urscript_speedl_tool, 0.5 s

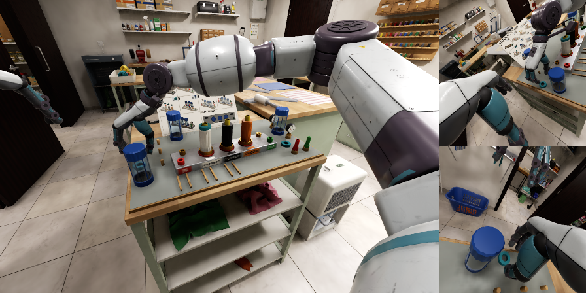R -274 307 479, 1 100 -1, -100 1 -2, 46, tips 21 25 153, 34 91 155, 9 91 155. L -445 167 344, 1 100 1, -14 1 -99, 119, tips 21 14 152, 30 -130 154, 6 -130 154. Camera 392, 0 52 85, 100 0 0

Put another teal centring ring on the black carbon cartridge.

speedl(in_tool([0.002, 0.015, 0.054, 0.00, 0.00, -0.02]), a=5) # right
rq_move(156) # right
set_thumb([0.000, 0.000, 0.000]) # right
set_index([0.000, 0.000, 0.000]) # right
set_middle([0.000, 0.000, 0.000]) # right
speedl(in_tool([0.000, 0.000, 0.000, 0.00, 0.00, 0.00]), a=5) # left
rq_move(0) # left
set_thumb([0.000, 0.000, 0.000]) # left
set_index([0.000, 0.000, 0.000]) # left
set_middle([0.000, 0.000, 0.000]) # left
